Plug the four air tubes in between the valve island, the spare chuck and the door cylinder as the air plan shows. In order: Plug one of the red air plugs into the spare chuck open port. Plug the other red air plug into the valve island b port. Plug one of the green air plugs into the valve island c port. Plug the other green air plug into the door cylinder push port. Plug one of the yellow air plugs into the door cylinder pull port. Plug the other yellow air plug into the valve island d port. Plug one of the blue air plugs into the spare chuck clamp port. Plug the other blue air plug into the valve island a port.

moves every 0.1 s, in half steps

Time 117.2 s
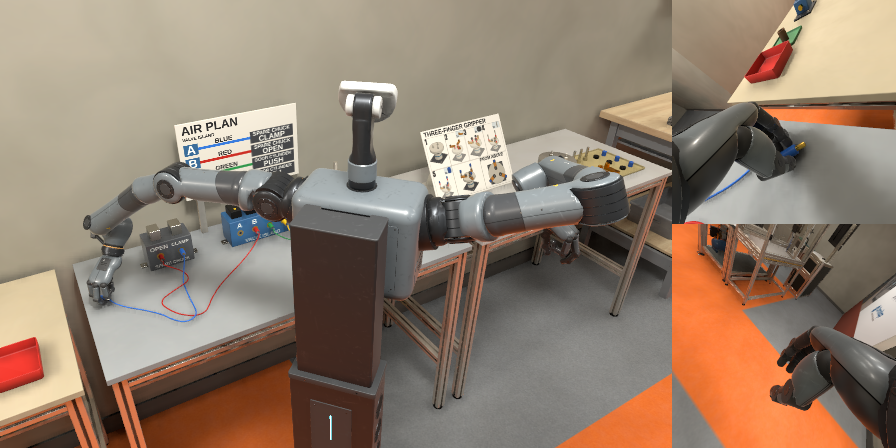C531 R647702551503600505577500436030t517523623i526570624m506570624r487540566e627623483 L321761577495600502526500597013t517468624i525439625m506439624r487460567e395659571

Lt500501500i499506500m500499500
Lt501492498i500504498m500503499r500500499
Lt502481493i499508496m500507496r500500497
Lt503473489i499511495m500511495
L504498502r500500497
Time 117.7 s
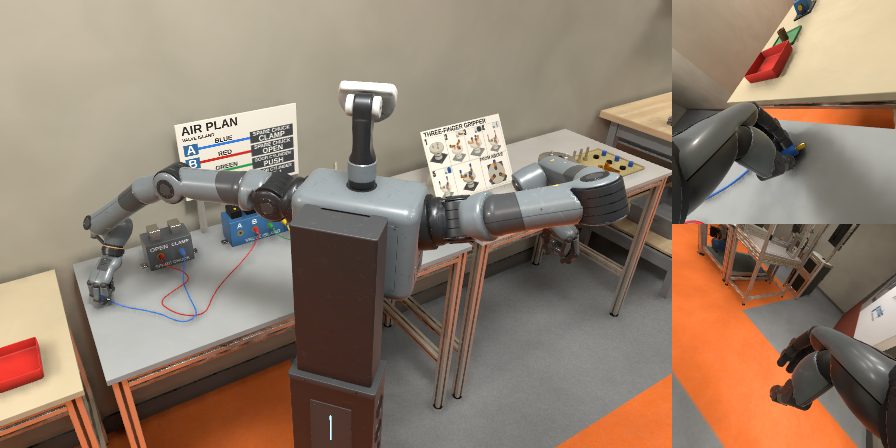C531 R647702551503600505577500436030t517523623i526570624m506570624r487540566e627623483 L321761578495600502526500597009t516466623i525441624m506441624r487460564e395659571

L508486505i499513495m500511495r500500497
L519470509500502500500t503479492i499512496m500510496r500500497
L539458517502506498500t503484495i499509497m500508497r500500497
L564454525504512498500t503483494i499510496r500500497
L586456532504516498500t503480493i499511496m500510496
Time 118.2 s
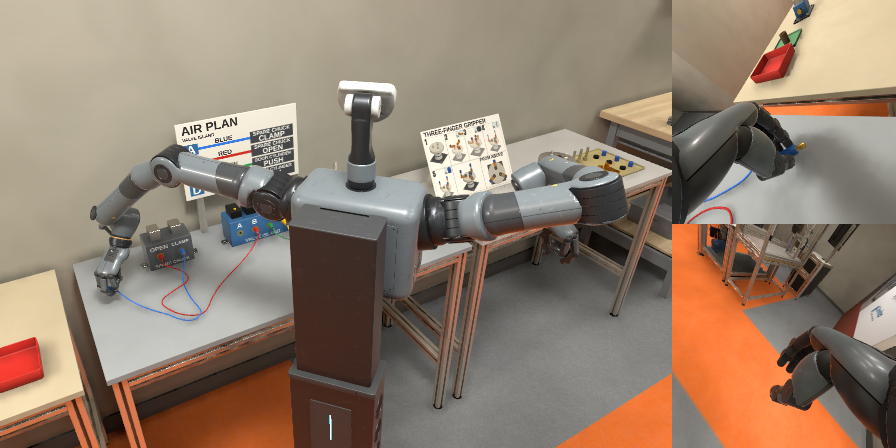C531 R647702551504600505577500436030t517523623i526570624m506570624r487540566e627623483 L329754581495600504530498595009t516466623i525441625m506440624r487460560e396645571

L601464542504518496500t503477491i499512495m500511495r500499498
L607470544504520496500t504476490i499513495r500499498
L611476546504520496500
L613480546504518496500r500499499e509462481
L613484546504518494500
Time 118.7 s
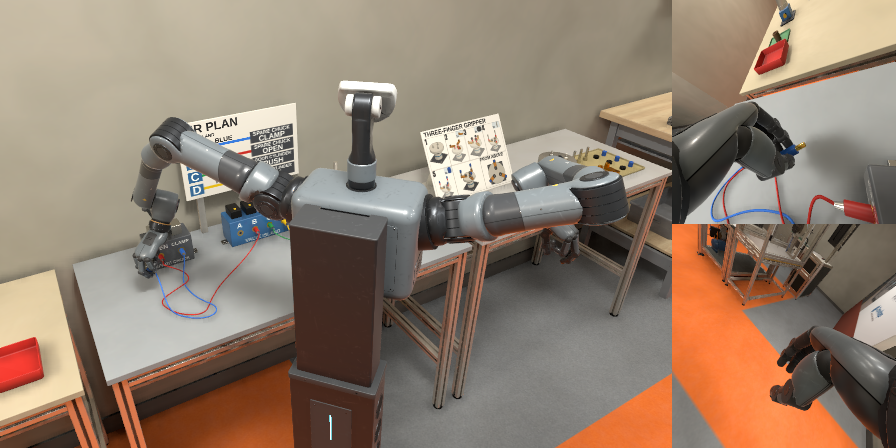C531 R647702551504600505577500436030t517523623i526570624m506570624r487540566e627623483 L358746593498600509547493588008t516466623i525442625m506441624r487459557e399627566

L613488546504520494500
L611490546502520496500
L611492548502520496500
L609494550502518494500
L609496550504518494500
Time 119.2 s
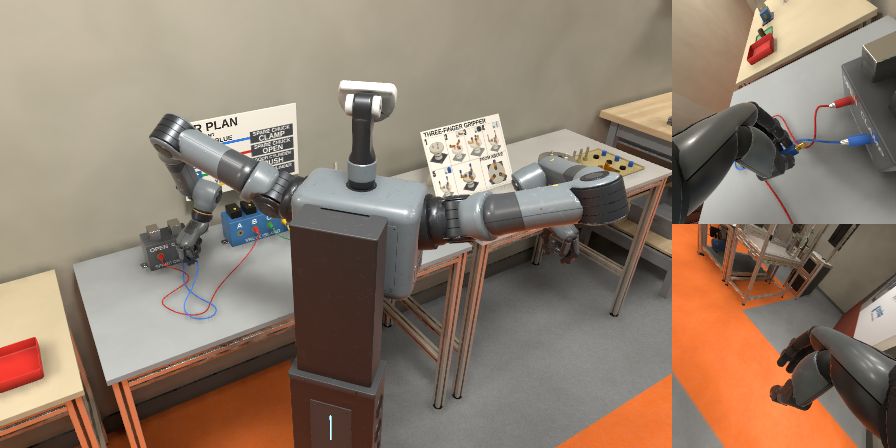C531 R647702551503600505577500436030t517523623i526570624m506570624r487540566e627623483 L387744606504599512562488578008t517466623i525441625m506441624r487458557e400625566

L609498550504520494500t503479492i499512495m500510495r500499499
L608502552504520494500t502484495i499509497m500508497
L604504554502520494500
L598508555502520494500
L584510554504520494500t503483494
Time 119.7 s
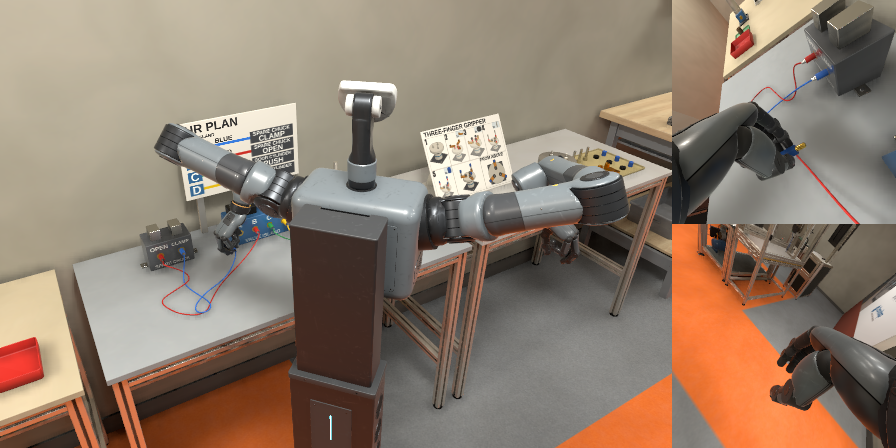C531 R647702551503600505577500436030t517523623i526570624m506570624r487540566e627623483 L415745621511598514574482564009t516466623i525442625m506441624r486457556e399635574

L567514549504518496500
L545516541502514496500
L524516532502510496500
L509512521
hold
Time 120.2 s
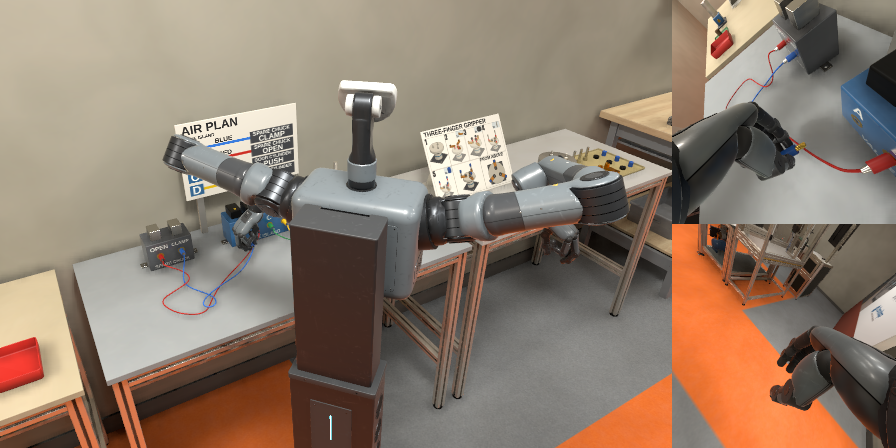C531 R647702551503600505577500436030t517523623i526570624m506570624r487540566e627623483 L426749631516598515581479555009t517466623i525441625m506441624r486457556e400644581

L500500502
hold
hold
hold
L493502512
L486506523
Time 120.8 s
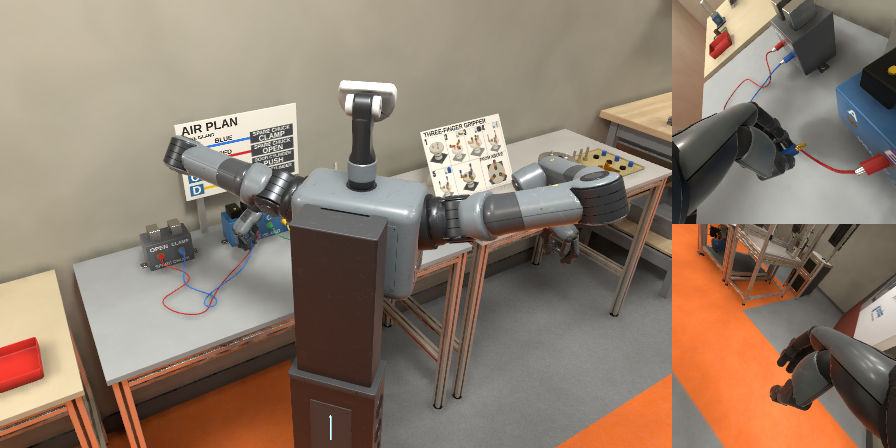C531 R647702551503600505577500436030t517523623i526570624m506570624r487540566e627623483 L425749633516598515581478555009t517466623i525441625m506441624r486457556e400645582

L479508539
L472510548
L472510550
L475510546m500508496
L479506537t502482494
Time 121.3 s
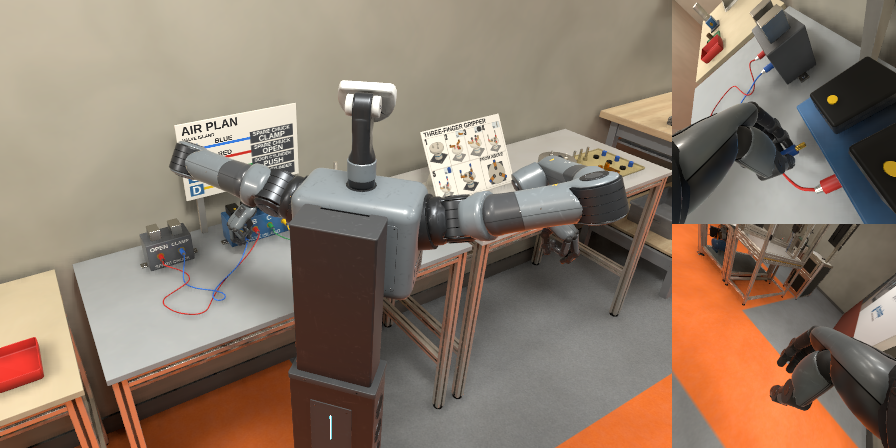C531 R647702551503600505577500436030t517523623i526570624m506570624r487540566e627623483 L419752645516598514581479555009t517466623i525441625m506441624r486457556e402650586

L484504527
L489500519t502483494
L491500515
L493500514
L495500514
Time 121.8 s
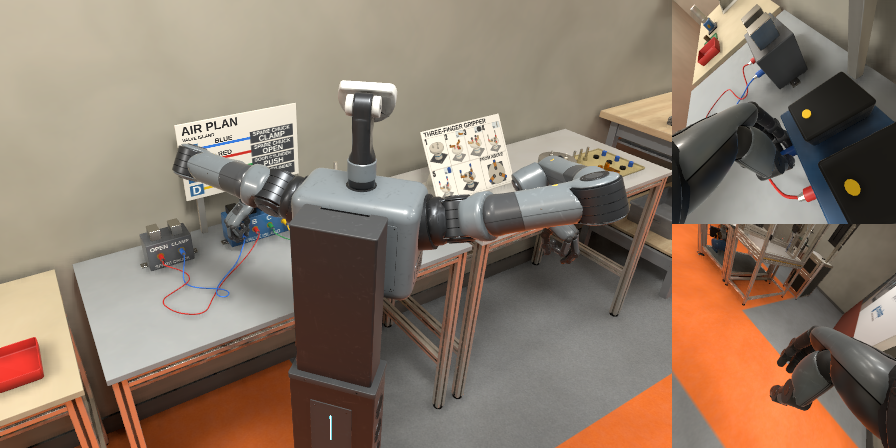C531 R647702551503600505577500436030t517523623i526570624m506570624r487540566e627623483 L416752650516598514581479555009t516466623i525441625m506441624r486457556e403653588

L493498516t503482494
L493498518t504480493i499511496m500510496
Lt504477491i499512495m500511495
Lt504476491i499513495
Lm500512494
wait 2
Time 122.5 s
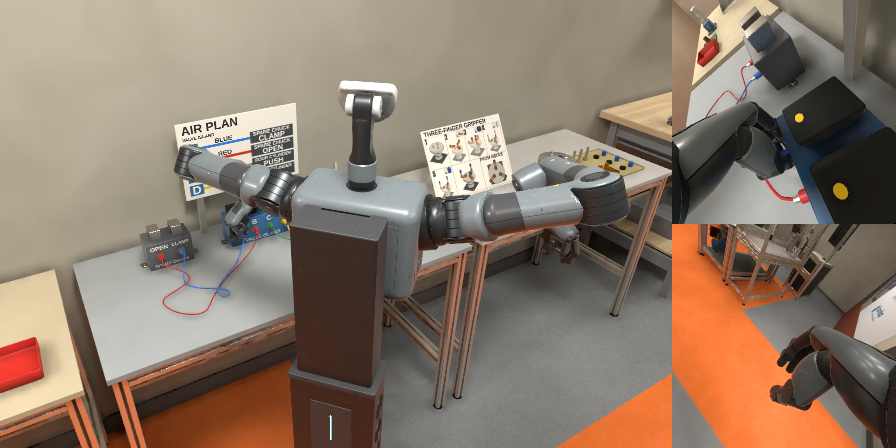C531 R647702551503600505577500436030t517523623i526570624m506570624r487540566e627623483 L415752651516598514581479555008t516466623i525442625m506440624r486457556e403654589

L497498514
L495498518
L494498522
L494498526
L496498526
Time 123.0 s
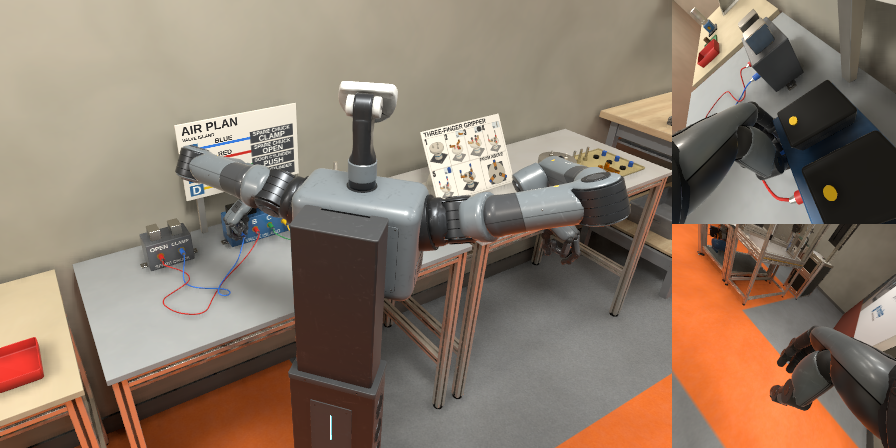C531 R647702550503600505577501436030t517523623i526570624m506570624r487540566e627623483 L415752652516598514580479556008t515465623i525441625m506440624r486457556e404655590

L498496522
R500500504 L499498520
L497500518
L497500508
L500500500
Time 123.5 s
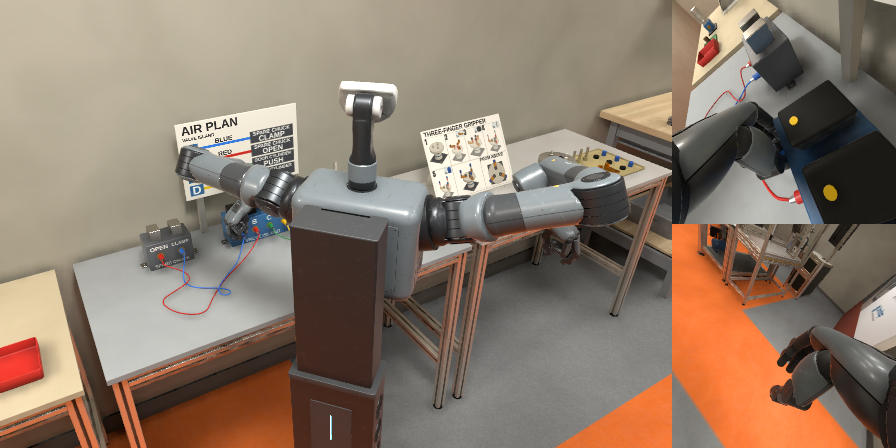C531 R647702550503600505577500436030t517523623i526570624m506570624r487540566e627623483 L415752652515598515580479556008t516465623i525441625m506440624r486457556e404655590

L502500494
L503500490
R500500500 Lt503476490m500511495
L503498492
hold
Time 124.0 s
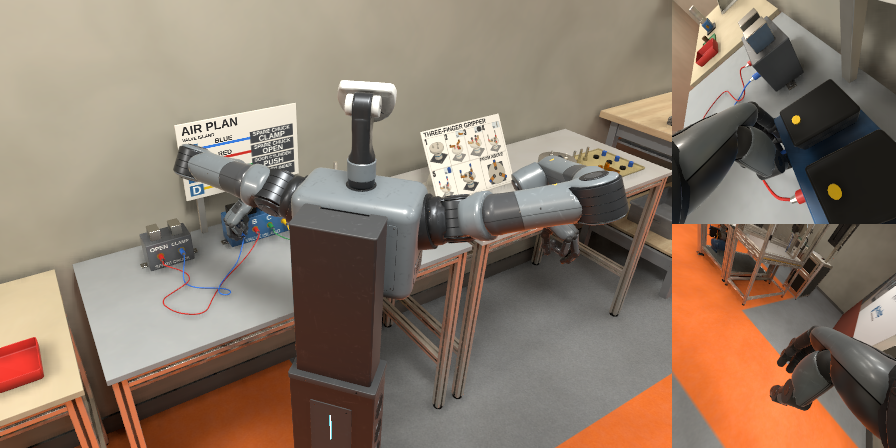C531 R647702551503600504577500436030t517523623i526570624m506570624r487540566e627623483 L415752652515598515581479555008t517465623i525441625m506441624r486457556e403653589

hold
L502500496t501482493i499510496m500508496
L502500498t500494498i500503499m500503499
L502500500t500501500i500499500m500499500
Li500498500m500499500
L500500500t500501500i500498500m500498500
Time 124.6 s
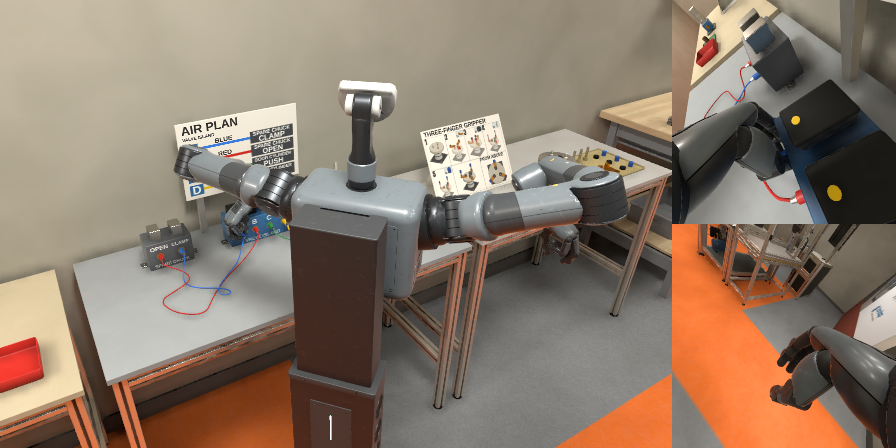C531 R647702551503600505577500436030t517523623i526570624m506570624r487540566e627623483 L415752652516598515581479555012t517468623i525439625m506439624r486457556e403654589

L500498500t500502500i500498500m500498500
L500488494t500505500i501494500m500494500r500501502
L503476488t500511500i501489500m500489500r500501505
L508464477t500515500i501485500m500485500r500501505
L515454463t500511500i501489500m500490500r500501505
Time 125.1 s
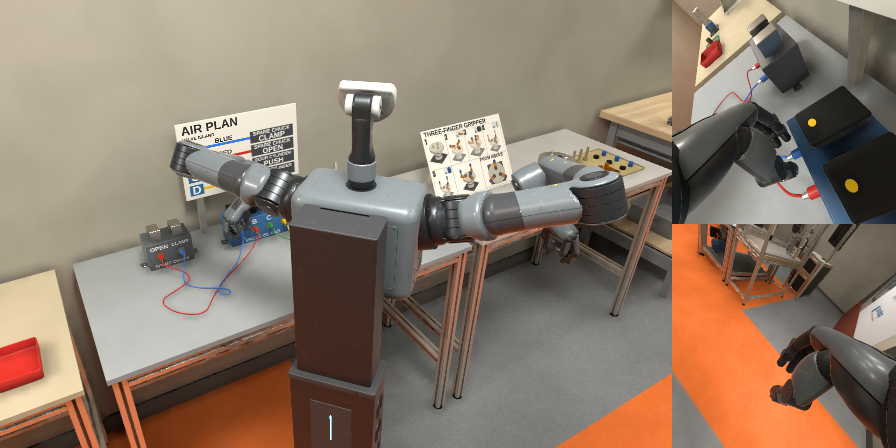C531 R647702551503600505577500436030t517523623i526570624m506570624r487540566e627623483 L416746648516598515581479555039t516480624i526426625m506425624r487458561e402650586

L526444450r500501505
L535438438498500500500r500501505
L541438433
L543440431
L543444431r500500501
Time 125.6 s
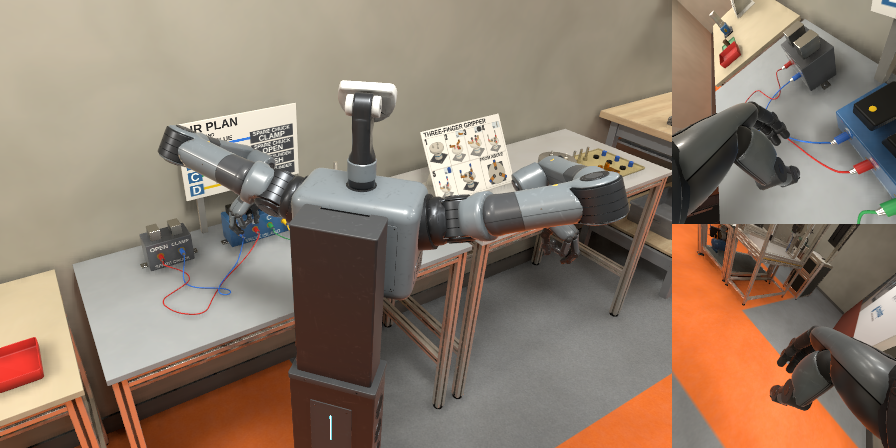C531 R647702551503600505577500436030t517523623i526570624m506570624r487540566e627623483 L426730632515598515581479555045t516484623i526422625m506423624r487460566e400635576

L543446435
L536454445
L529464454
L520476467
L514484477
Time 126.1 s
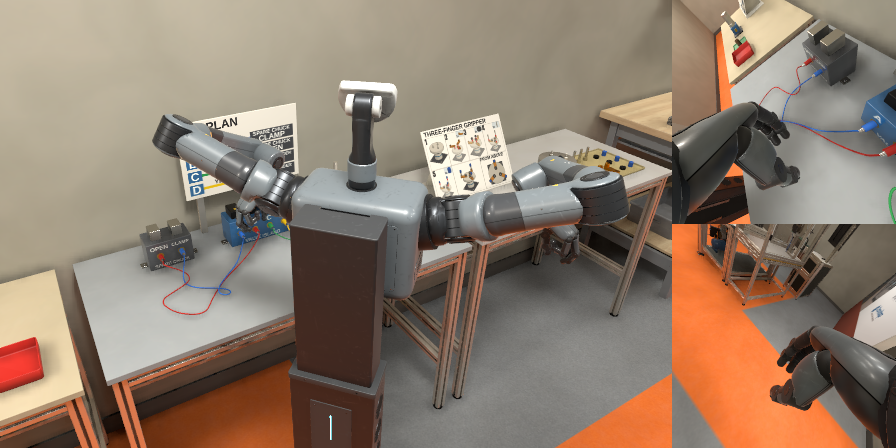C531 R647702551503600505577500436030t517523623i526570624m506570624r487540566e627623483 L434720620516598515580478555045t516484623i526422625m506423624r487460567e401626568

L507492488498500500500
hold
hold
hold
hold
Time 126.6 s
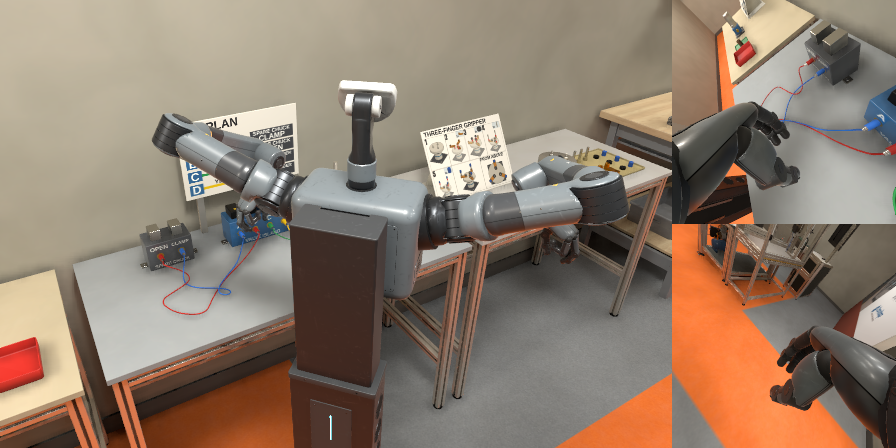C531 R647702551503600505577500436030t517523623i526570624m506570624r487540566e627623483 L435719619516598515580479556045t516484623i526422625m506423624r487460567e401625567

hold
hold
hold
hold
hold
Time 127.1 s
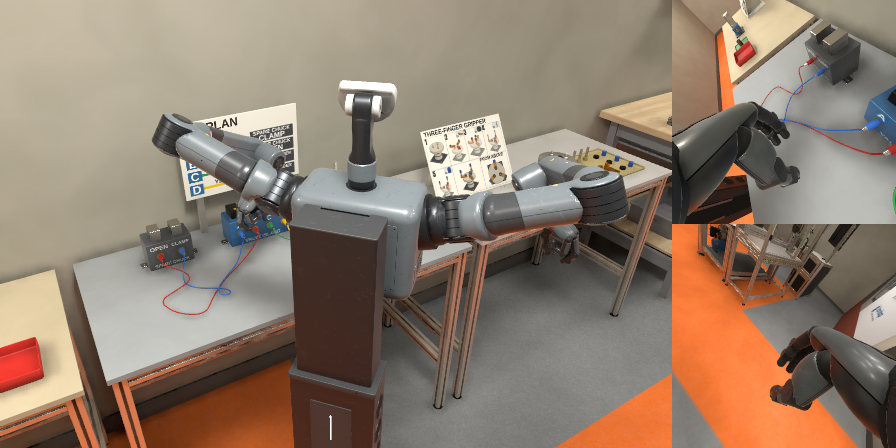C531 R647702551503600505577500436030t517523623i526570624m506570624r487540566e627623483 L435719619516598515580479556045t516484623i526422625m506423624r487460567e401625567

done
